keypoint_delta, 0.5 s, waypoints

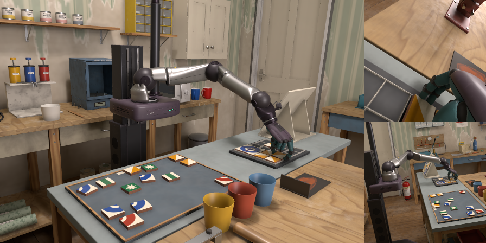R 419 418 1152, 1 99 14, 66 10 -74, 43, tips 16 17 124, 24 75 125, 6 75 125, -10 43 56, -22 42 51. Base. Camera 1311, 1 24 97, 100 -3 0

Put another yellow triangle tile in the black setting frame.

R507500506480500498495503480t500494500i500507500m500506500r500499502l500499502
